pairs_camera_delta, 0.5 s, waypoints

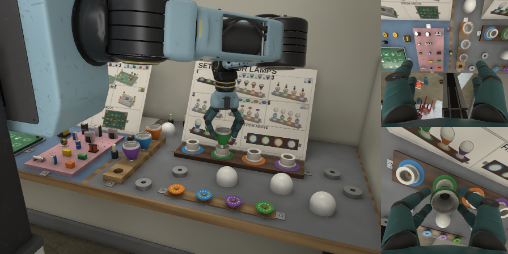R 101 14 965, -1 93 37, 100 -1 6, 50, tips 19 -33 131, 19 33 131, -19 33 131, -19 -33 131. L -265 -219 922, -1 93 37, 94 13 -30, 112, tips 19 66 131, 19 -66 131, -19 -66 131, -19 66 131. Base. Camera 469, 1 -93 -38

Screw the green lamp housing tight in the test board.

R: position x=+0 y=+0 z=+0 rotation rx=+0.2 ry=-25.0 rz=-10.0 grip=-1 thumb thumb_x=+0 thumb_y=+3 thumb_z=+0 index index_x=+0 index_y=-3 index_z=+0 middle middle_x=+0 middle_y=-3 middle_z=+0 ring ring_x=+0 ring_y=+2 ring_z=+0 | L: position x=+0 y=+0 z=+0 rotation rx=+0.1 ry=+0.0 rz=+0.0 | base forward=+0 left=+0 turn_left=+0.0
